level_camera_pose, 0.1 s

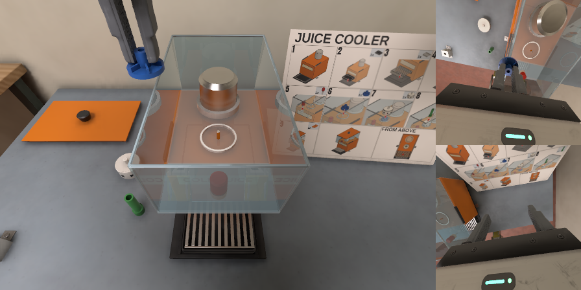R 340 99 253, 0 99 16, 100 0 -1, 80. L -88 107 228, 0 100 0, 100 0 0, 14. Base. Head 0 51. Camera 445, 0 78 63, 100 0 0
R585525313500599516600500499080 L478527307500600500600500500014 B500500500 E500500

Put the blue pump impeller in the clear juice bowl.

L491530309500600501600500500000
